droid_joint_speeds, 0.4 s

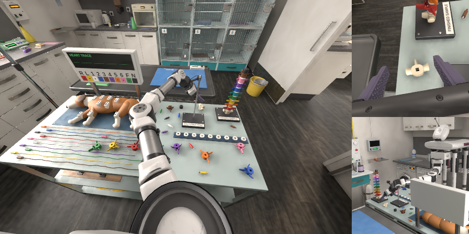R joints -33 86 86 57 57 67 62, 934 -97 111, 14 -69 -71, -98 -20 1, 84. Torso joints 633. Base. Camera 250 8 605, 69 7 -72, 10 -100 0

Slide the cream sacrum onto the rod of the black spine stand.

[0.01, -0.05, 0.01, -0.02, 0.00, -0.03, 0.02, 0.24, 0.000, 0.000, 0.000, 0.000]
